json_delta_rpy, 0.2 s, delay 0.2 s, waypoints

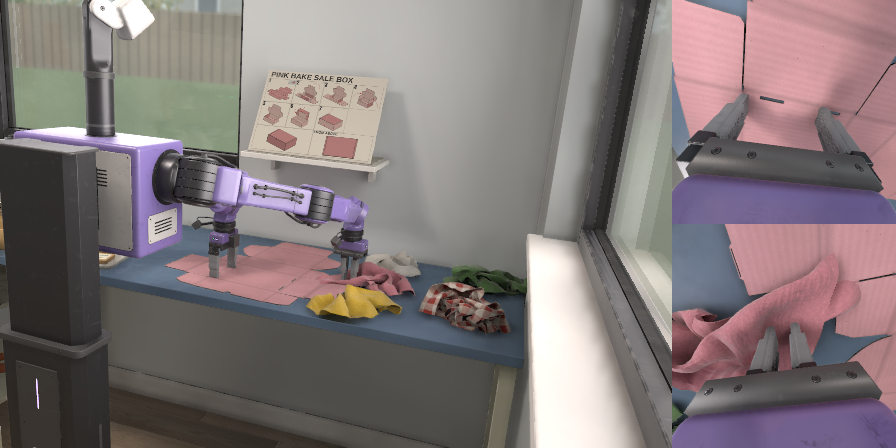R 603 -446 16, 0 0 -100, 6 100 0, 20. L 475 -80 15, 0 0 -100, 100 -1 0, 94. Base. Camera -1036 -935 629, 92 30 -25, 33 -94 7

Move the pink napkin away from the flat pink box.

{"right": {"position": {"x": 0.0, "y": 0.0, "z": 15.0}, "rotation": {"roll": -0.1, "pitch": 0.2, "yaw": 0.5}, "grip": 0.28}, "left": {"position": {"x": 0.0, "y": 1.5, "z": -4.0}, "rotation": {"roll": 0.2, "pitch": -0.5, "yaw": -0.5}}, "base": {"forward": 0.1, "left": 0.0, "turn_left": 0.0}}
